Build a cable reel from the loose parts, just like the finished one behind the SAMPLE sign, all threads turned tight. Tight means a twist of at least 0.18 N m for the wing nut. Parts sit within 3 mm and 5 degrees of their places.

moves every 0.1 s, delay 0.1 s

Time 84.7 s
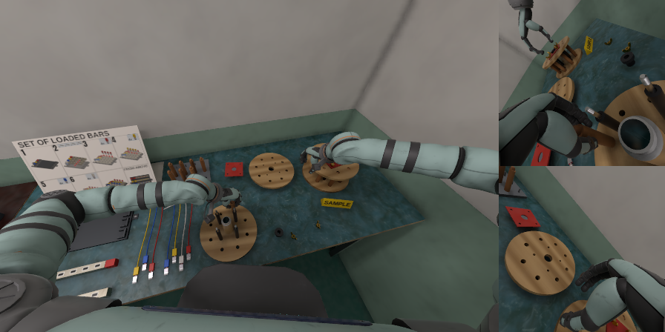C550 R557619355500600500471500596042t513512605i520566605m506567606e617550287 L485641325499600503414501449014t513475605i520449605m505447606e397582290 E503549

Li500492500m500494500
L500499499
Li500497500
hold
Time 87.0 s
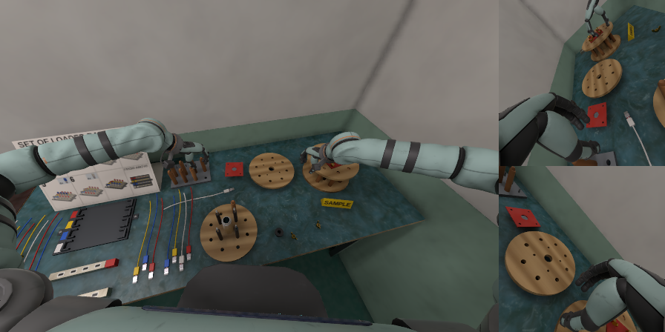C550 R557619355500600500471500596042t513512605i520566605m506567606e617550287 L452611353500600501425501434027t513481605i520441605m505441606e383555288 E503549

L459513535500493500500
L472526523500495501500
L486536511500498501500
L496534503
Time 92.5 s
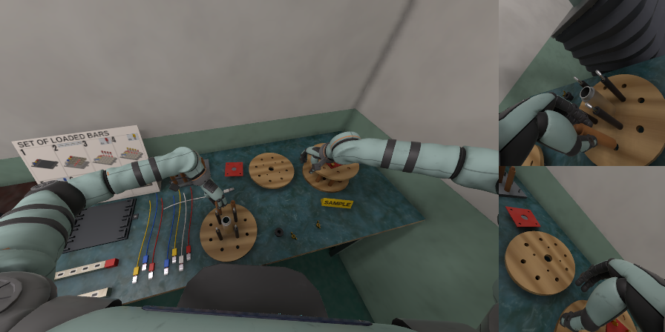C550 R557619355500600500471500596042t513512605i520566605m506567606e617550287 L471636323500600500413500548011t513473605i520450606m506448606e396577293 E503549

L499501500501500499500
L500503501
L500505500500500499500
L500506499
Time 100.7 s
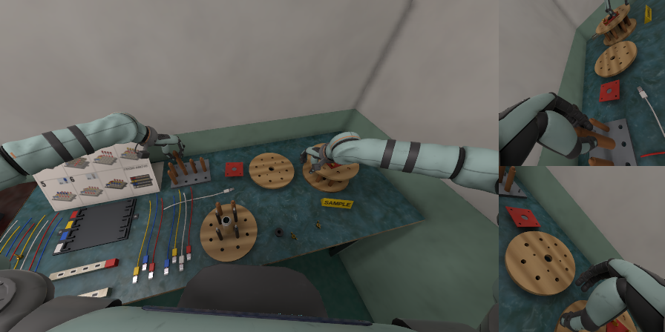C550 R557619355500600500471500596042t513512605i520566605m506567606e617550287 L436608357500600501431500428010t513474604i519455604m505449605e378551281 E503549

L554499464
L553500464
L553499464
L553498464
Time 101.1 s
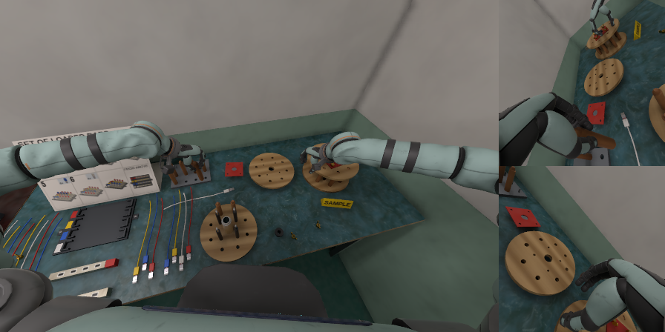C550 R557619355500600500471500596042t513512605i520566605m506567606e617550287 L458608342499600501431500428010t513474604i519455604m505449605e381552286 E503549

L553499464
L553500465
L550505466
L545513469
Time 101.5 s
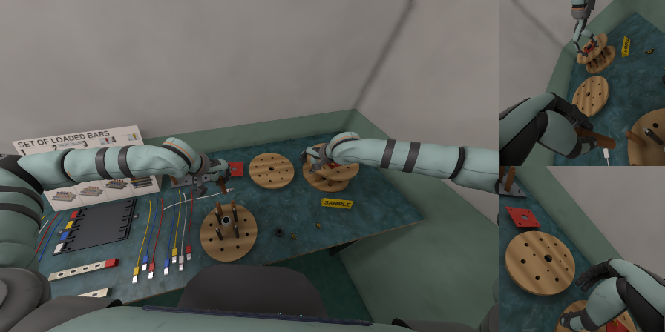C550 R557619355500600500471500596042t513512605i520566605m506567606e617550287 L479608329500600501431500428010t513474604i519455604m505449605e392560297 E503549

L532529477
L518544487
L506548494
L499545497t499492498i500501500
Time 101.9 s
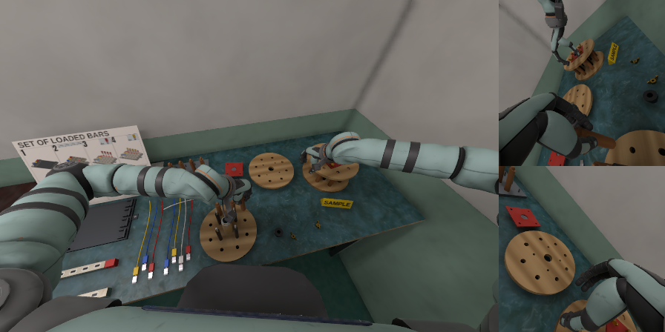C550 R557619355500600500471500596042t513512605i520566605m506567606e616550287 L496620317500600500431500428010t513474604i519455604m505449605e405574301 E503549

L498533499
L499520499
L499509499
hold
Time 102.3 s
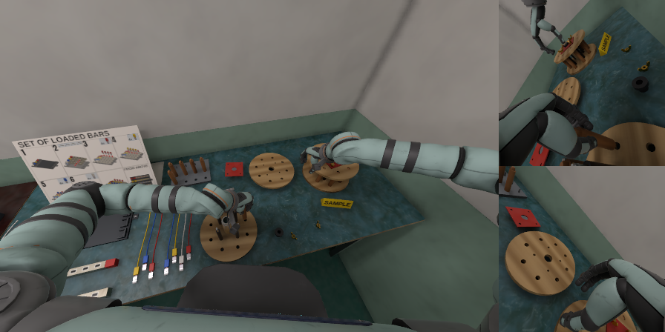C550 R557619355500600500471500596042t513512605i520566605m506567606e617550287 L497636317500600500431500428010t513474604i519454605m505449605e407584297 E503549

hold
hold
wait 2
Lm500507497
hold
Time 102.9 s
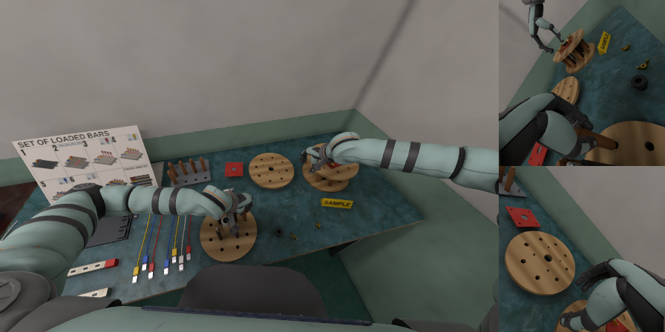C550 R557619355500600500471500596042t513512605i520566605m506567606e617550287 L497636317500600500431500428010t513474604i519454605m505449605e406584296 E503549

hold
L501500499500500502500
L502503499501500503500
L502505499
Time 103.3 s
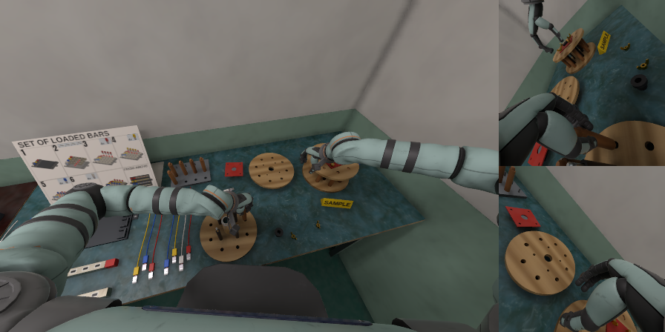C550 R557619355500600500471500596042t513512605i520566605m506567606e617550287 L497637317499600500431499428010t513474604i519454605m506449605e407584296 E503549

L501506499
L499506499
L499506499
hold
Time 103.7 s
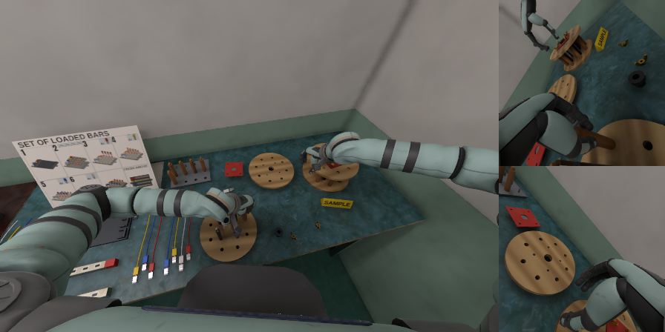C550 R557619355500600500471500596042t513512605i520566605m506567606e616550287 L497640317497600501431499428010t513474604i519454605m506449605e408586296 E503549

hold
hold
Lt499496499i500501500m499504499
L499499499t501500500i500501500m500501500
Lt500501500i500499500m500499500
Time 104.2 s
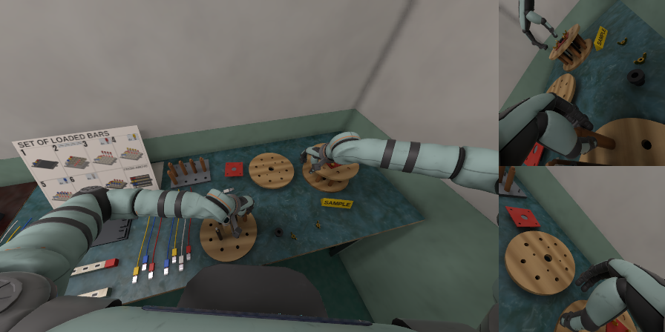C550 R557619355500600500471500596042t513512605i520566605m506567606e616550287 L497641317497600501431499428010t512474604i520454605m506449605e408587296 E503549

Lt500502500i500498500m500498500
L500499499t500502500i500497500m500497500
Lt500503500i500496500m500497500
Lt500505500i500489500m500494500
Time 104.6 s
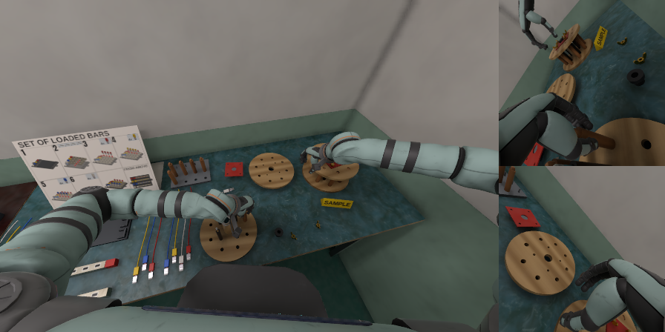C550 R557619355500600500471500596042t513512605i520566605m506567606e616550287 L497641317497600501431499428015t513477604i520452605m506446605e408587296 E503549

Lt500503500
Lt500502500i500492501
hold
Li500498500
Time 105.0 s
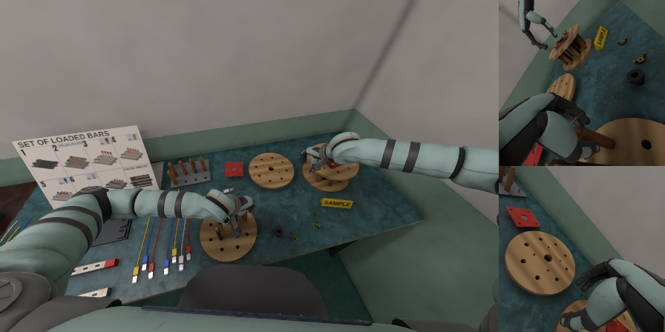C550 R557619355500600500471500596042t513512605i520566605m506567606e616550287 L497641317497600501431499428026t513480604i520442605m506441605e408587296 E503549

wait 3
L499498499
L499497499
L500492499
L500485499
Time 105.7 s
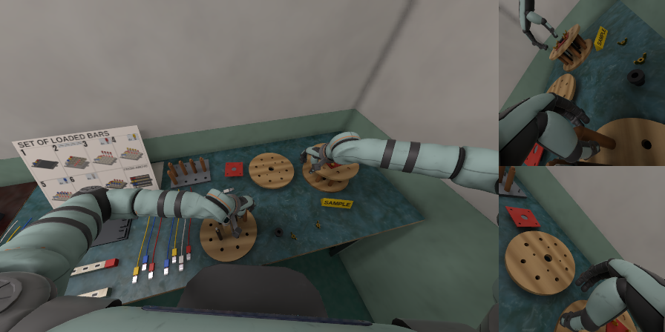C550 R557619355500600500471500596042t513512605i520566605m506567606e616550287 L497640317497600501431499428027t513480604i520441605m506441605e408587296 E503549

L499472499
L499455500e498473515
L495449507500499500500
L487453519499498500500
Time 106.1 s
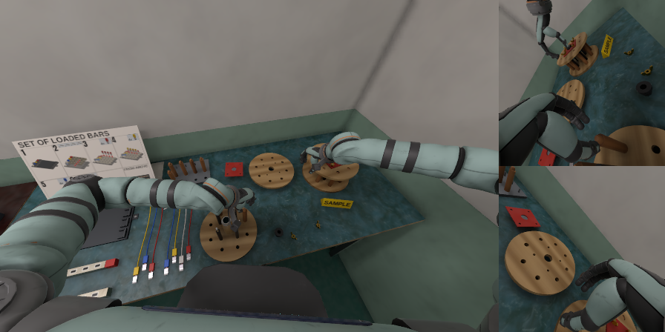C550 R557619355500600500471500596042t513512605i520566605m506567606e617550287 L497626318498600501431499428027t513480604i520441605m506441605e407580299 E503549

L478466533499496500500
L469482545500495500500
L464493552500495499500
L463498552500495499500
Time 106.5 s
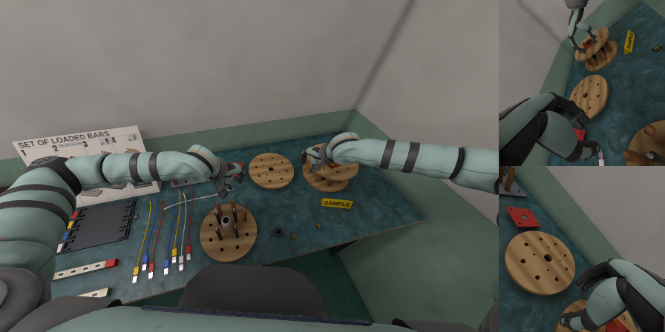C550 R557619355500600500471500596042t513512605i520566605m506567606e616550287 L486614334498600500435498424027t513480604i520441605m506441605e400567301 E503549

L461499552501494500500
L459499551501494500500
L458499548501494499500
L455499546501493499500
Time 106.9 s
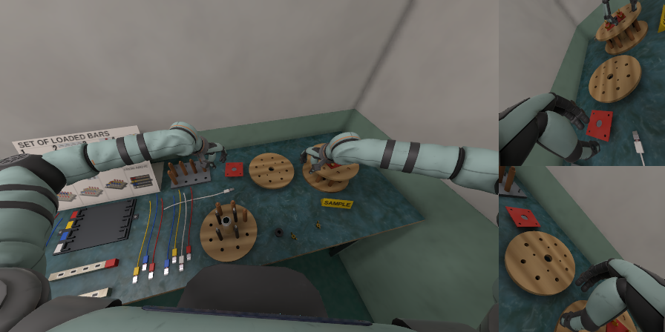C550 R557619355500600500471500596042t513512605i520566605m506567606e617550287 L469614357499600500442499419027t513480604i520441605m506441605e395562298 E503549

L454500543501493500500
L454503541501494500500
L462513533500495500500
L476525520500496500500
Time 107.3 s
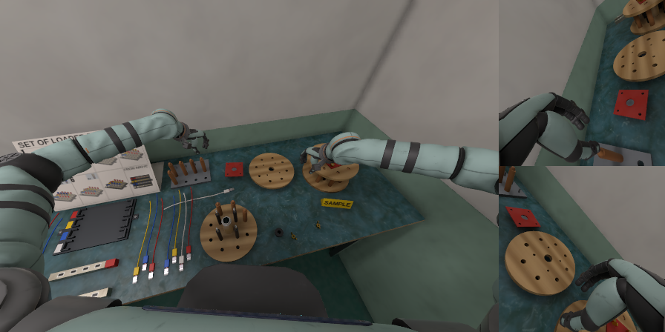C550 R557619355500600500471500596042t513512605i520566605m506567606e617550287 L449616376500600500450500413027t513480604i520441605m506441605e394560298 E503549

L490529509
L497525501
L500516498
hold
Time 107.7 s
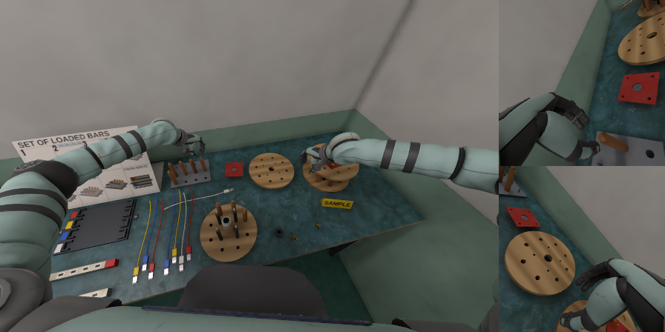C550 R557619355500600500471500596042t513512605i520566605m506567606e617550286 L444627380500600499452500412027t513480604i520441605m506441605e397566298 E503549

hold
hold
L500499499
L501500499
L501506500
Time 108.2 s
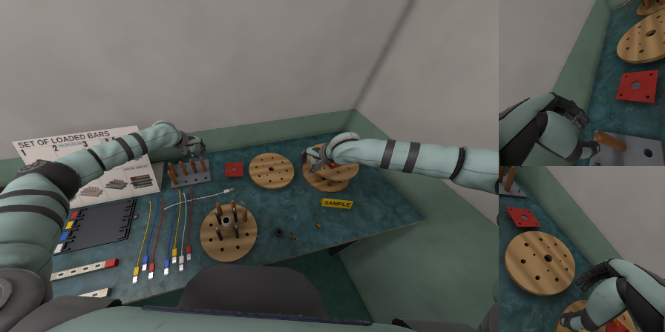C550 R557619355500600500471500596042t513512605i520566605m506567606e617550287 L445629380500600500452500412027t513480604i520441605m506441605e397568298 E503549

L502512500
L502518499
L500521499501500500500
L500519499
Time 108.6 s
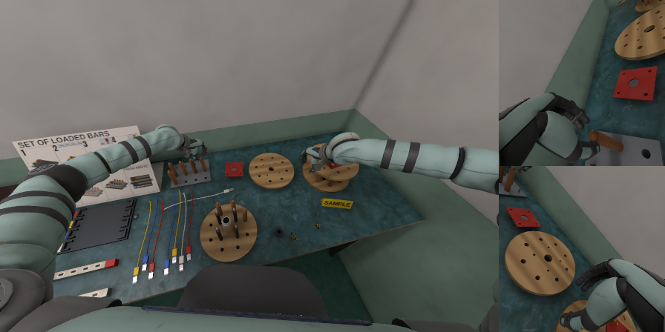C550 R557619355500600500471500596042t513512605i520566605m506567606e617550287 L445634381500600500452500412027t513480604i520441605m506441605e399571298 E503549

L500515498
L499508498
hold
hold
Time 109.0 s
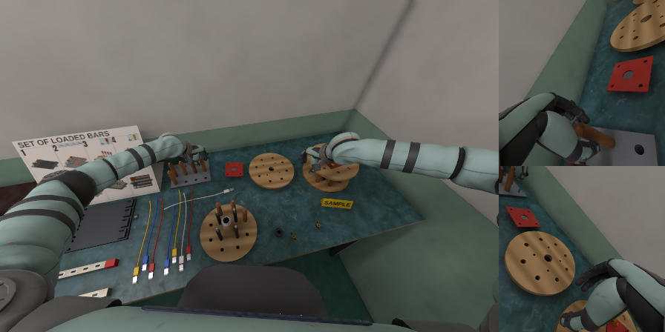C550 R557619355500600500471500596042t513512605i520566605m506567606e617550287 L445641380500600500452500412027t513480604i520441605m506441605e401575298 E503549

hold
hold
L501498499
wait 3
Lt500495500i500504500m500505500
hold
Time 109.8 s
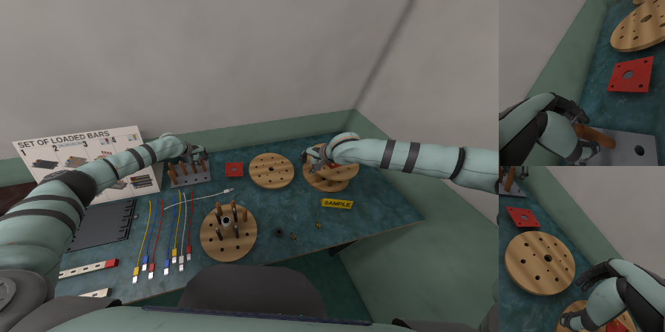C550 R557619355500600500471500596042t513512605i520566605m506567606e617550287 L445641381500600500452500412027t513480604i520441605m506441605e401575298 E503549

Lt500495500m500505500
Lt500496500i500504500m500506500
Lt500496500i500504500m500506500
Lt500496500m500506500
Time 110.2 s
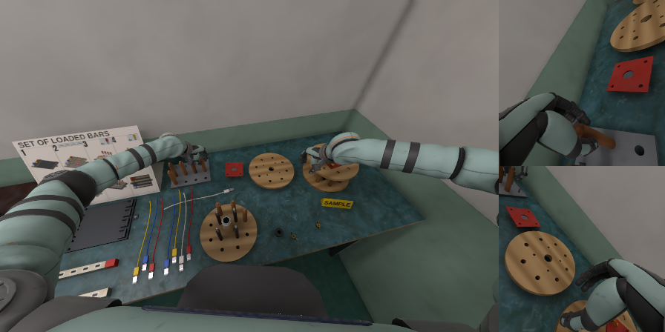C550 R557619355500600500471500596042t513512605i520566605m506567606e617550287 L445641381500600500452500412017t513475604i520445605m506447606e401575298 E503549

Lt500501500i500504500m500500499
Li500504500
Li500504500
Lt500498499i500501500m499501499
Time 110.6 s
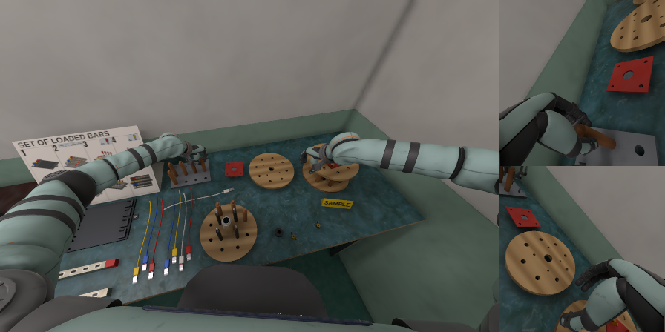C550 R557619355500600500471500596042t513512605i520566605m506567606e617550287 L445641381500600500452500412014t513475605i520449605m506448606e401575298 E503549

Lt500493498m499503499
Lt501491498
L500493498t501494499i500501499
L500485498t500494499i500503499m500503499
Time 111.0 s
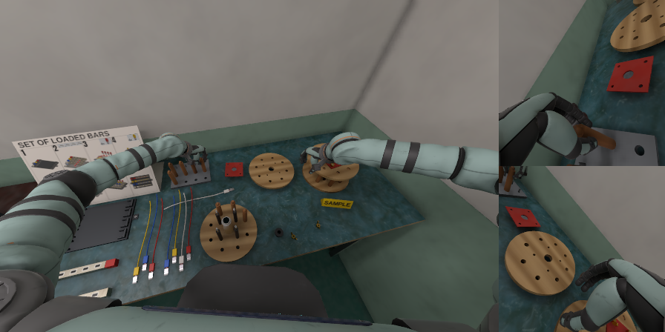C550 R557619355500600500471500596042t513512605i520566605m506567606e617550287 L445641381500600500452500412012t513474604i520450605m505449605e401575298 E503549

L501471498t500494499m500504499
L501454498500501500500i499503499
L502448492500505500500i499503499
L504452482500513500500t500492498m500505498
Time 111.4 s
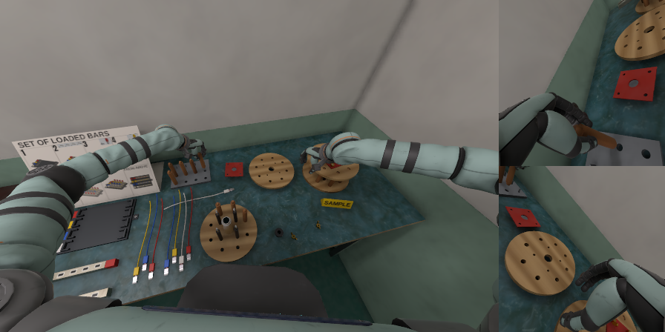C550 R557619355500600500471500596042t513512605i520566605m506567606e617550287 L445629380500600501452501412012t513474605i520450605m505449605e397568298 E503549

L507465472499521500500i499504499
L509482462499528500500t501491497
L510493457499532500500
L511497456499534500500
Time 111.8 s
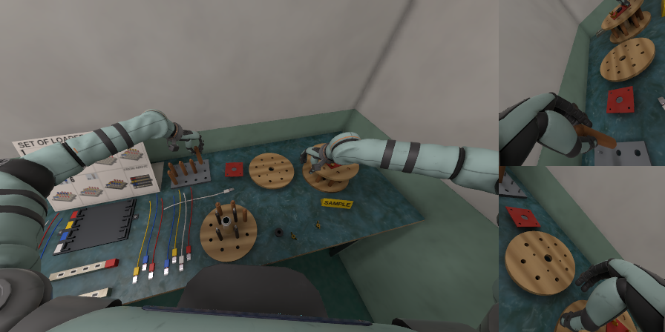C550 R557619355500600500471500596042t513512605i520566605m506567606e617550287 L448615369500600501429500430011t513474605i520450605m505449605e390561294 E503549

L512499455499535499500
L512499454499535499500
L512498454499534500500e496500496
L512499454499534500500
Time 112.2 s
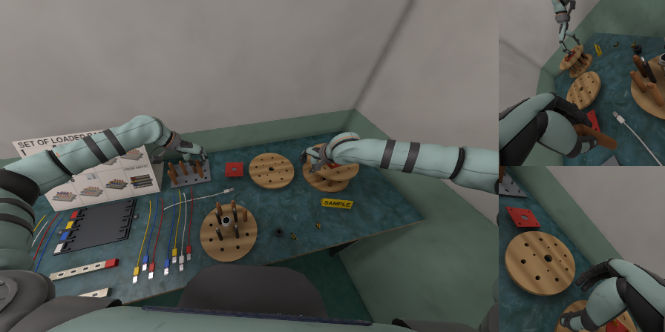C550 R557619355500600500471500596042t513512605i520566605m506567606e617550287 L453614350500600501403500474011t513473604i520450605m505449605e386562289 E503549

L512499455499535500500
L511499455499535500500
L512499454499534500500
L512500454499534500500
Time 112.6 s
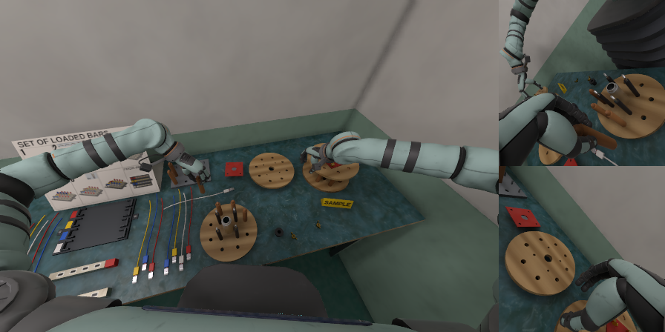C550 R557619355500600500471500596042t513512605i520566605m506567606e617550287 L458613331500600501403499525011t513473604i520450605m505449605e385562288 E503549

L510508460499531500500
L508522468499525500500
L506534479499516500500
L503542490499507500500t500493498
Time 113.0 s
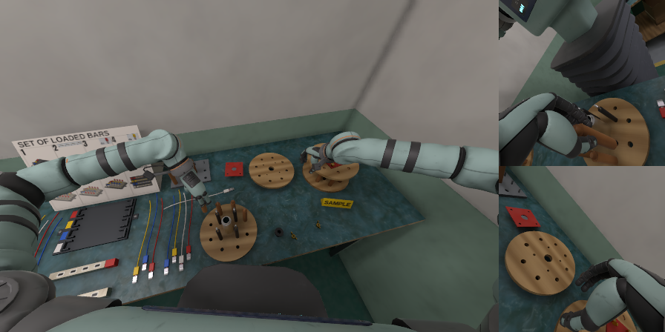C550 R557619355500600500471500596042t513512605i520566605m506567606e617550287 L462618314500600501424499565011t513473604i520450605m505449605e387566290 E503549

L500539496t500494499i500503499
L499528498t500493499i500504499
L500515499t500491498m500505498
Lt500492498i499503499
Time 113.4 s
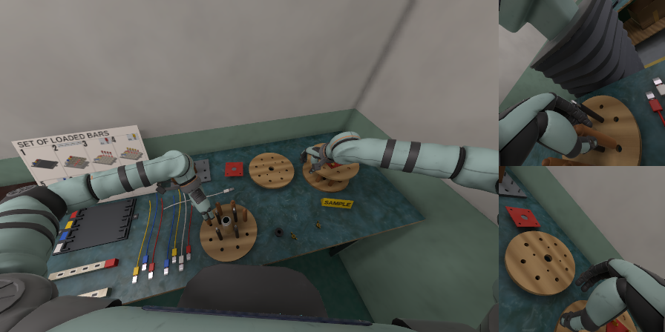C550 R557619355500600500471500596042t513512605i520566605m506567606e617550287 L463635311500600499428500569011t513474605i520450605m505449605e391576288 E503549

Lt500494498i499502499m500504498
hold
hold
L499501500502500499500
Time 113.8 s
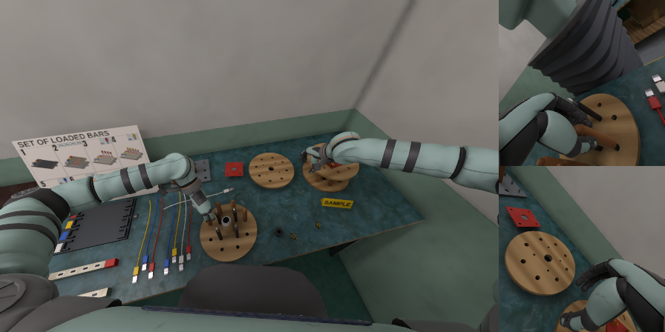C550 R557619355500600500471500596042t513512605i520566605m506567606e617550287 L463636312500600500428500569012t513474605i520450605m505449605e391577288 E503549

L498503501503500498500
hold
L500501499
L500503499
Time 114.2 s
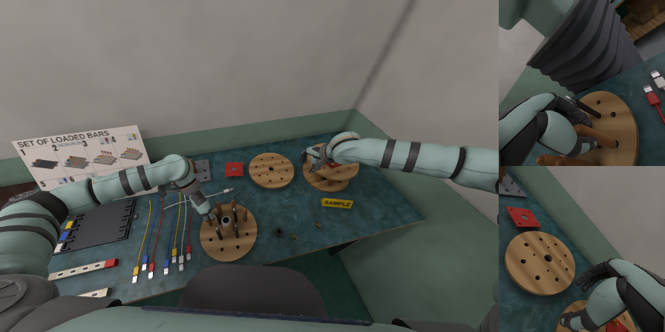C550 R557619355500600500471500596042t513512605i520566605m506567606e617550287 L463637312502600502428500569012t513474604i520450605m505449605e391578287 E503549

L500506499
L500507499
L500506499
hold
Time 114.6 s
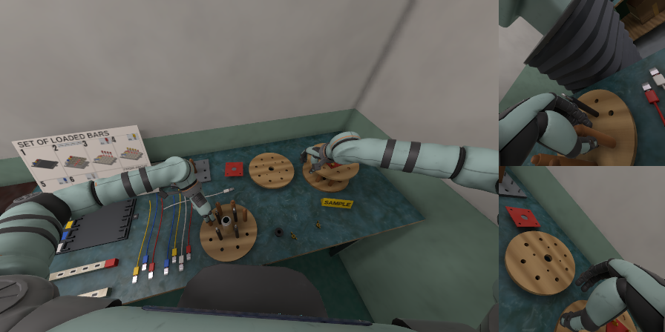C550 R557619355500600500471500596042t513512605i520566605m506567606e617550287 L463640312502600502428500569012t513474604i520450605m505449605e391579287 E503549

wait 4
L500500499
hold
hold
Lt500495499m500503499
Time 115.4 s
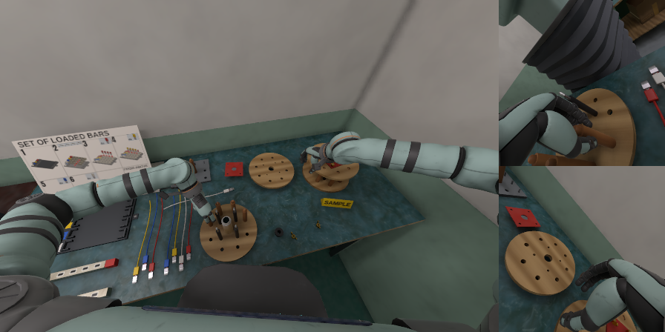C550 R557619355500600500471500596042t513512605i520566605m506567606e617550287 L463641312502600502428500569011t513474604i520451605m505449605e391580287 E503549

Lt500498500i500501500m500501500
L499500499t500501500i500499500m500499500
Lt500501500i500498500
L500500499t500502500i500498500m500498500
Lt500502500i500497500m500497500
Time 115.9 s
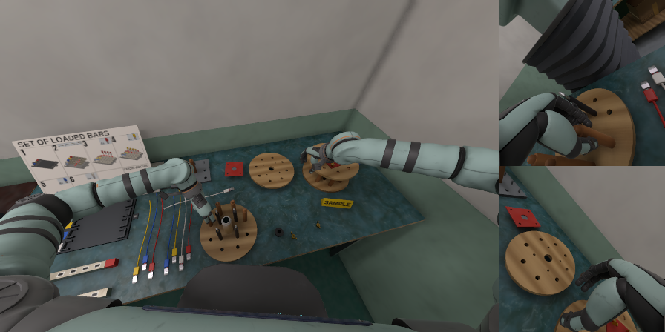C550 R557619355500600500471500596042t513512605i520566605m506567606e617550287 L462641312502600502428500569014t513476605i520450605m505448605e391580286 E503549

L500499499t500506500i500493500m500493500
Lt500504500
Li500495500
Li500497500
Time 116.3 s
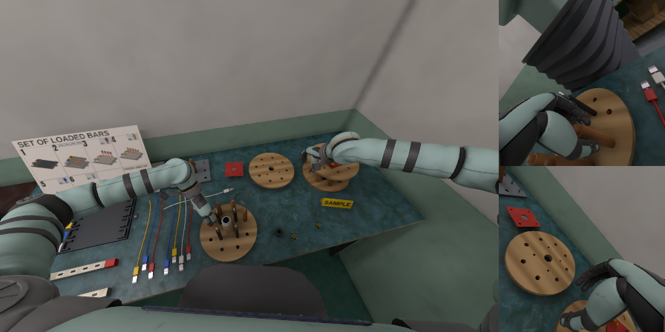C550 R557619355500600500471500596042t513512605i520566605m506567606e617550287 L463641312502600502428500569024t512480605i520444605m505443605e392580286 E503549

hold
hold
L500498499
L500497499
L500495499
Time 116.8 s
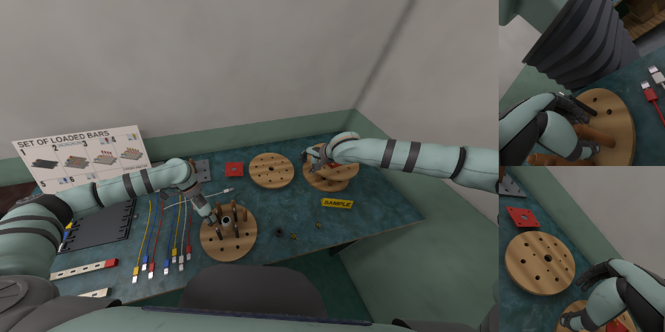C550 R557619355500600500471500596042t513512605i520566605m506567606e617550287 L463641312502600502428500569027t512480605i520441605m505441605e392580286 E503549

L500489499
L500479499
L499462500
L497449502500498500500
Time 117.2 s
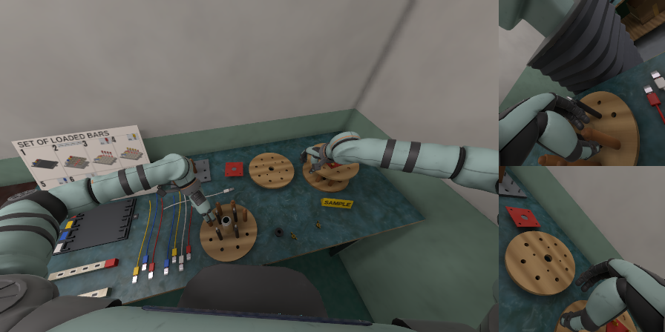C550 R557619355500600500471500596042t513512605i520566605m506567606e617550287 L463634312501600502428499569027t512481605i520441605m505441605e390577287 E503549

L489451510500491500500
L479461521499483500500
L467477532499475500500
L459493540499469500500
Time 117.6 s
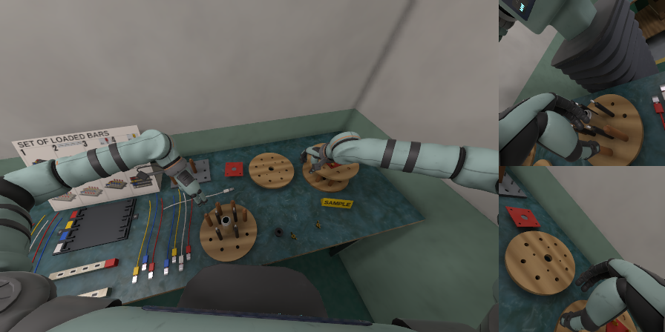C550 R557619355500600500471500596042t513512605i520566605m506567606e616550287 L456616319501600503416499555027t512481605i520441605m505441605e384564287 E503549

L456500543499466500500
L456502544500465500500
L456502544500465500500
L456502544500466501500
